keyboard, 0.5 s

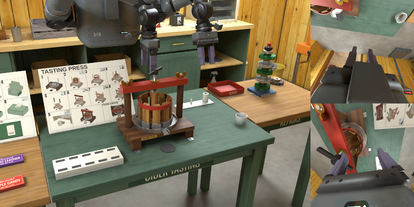R -26 436 1326, 0 100 0, -39 0 92, 88. L 218 393 1249, 12 94 -32, 94 0 35, 34. Base. Camera 1518, 0 42 91, 100 -1 0

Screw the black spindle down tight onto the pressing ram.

R> d21 f1 s44
